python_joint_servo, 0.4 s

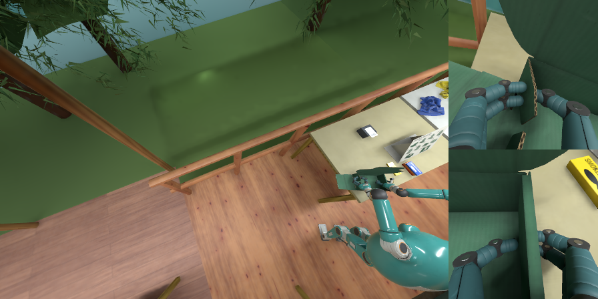R joints 117 40 -125 105 -131 53 23, 567 -133 15, 58 -11 -81, -3 -99 12, 12, tips 0 -16 129, 12 13 132, -12 12 131. L joints 114 30 -130 106 -159 75 69, 592 97 40, 88 8 -46, 20 -95 23, 1, tips 0 13 130, 12 -4 129, -12 -7 129. Torso joints 447. Base. Camera 213 1305 1616, 38 8 -92, 5 -100 -7
right.servo_j([2.042, 0.706, -2.187, 1.826, -2.294, 0.929, 0.397])
right.gripper.move(0.012)
right.move_thumb(0.000, -0.016, 0.129)
right.move_index(0.012, 0.013, 0.132)
right.move_middle(-0.012, 0.012, 0.131)
left.servo_j([1.991, 0.528, -2.265, 1.847, -2.779, 1.304, 1.212])
left.gripper.move(0.001)
left.move_thumb(0.000, 0.013, 0.130)
left.move_index(0.012, -0.004, 0.129)
left.move_middle(-0.012, -0.007, 0.129)
torso.move(0.447)
base.move(0.000, 0.000, 0.000)

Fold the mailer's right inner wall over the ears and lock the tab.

right.servo_j([2.006, 0.708, -2.189, 1.851, -2.447, 0.984, 0.493])
right.gripper.move(0.026)
right.move_thumb(0.000, -0.022, 0.130)
right.move_index(0.012, 0.022, 0.130)
right.move_middle(-0.012, 0.021, 0.131)
left.servo_j([1.933, 0.478, -2.288, 1.799, -2.850, 1.410, 1.271])
left.gripper.move(0.022)
left.move_thumb(0.000, 0.026, 0.130)
left.move_index(0.012, -0.020, 0.130)
left.move_middle(-0.012, -0.021, 0.130)
torso.move(0.445)
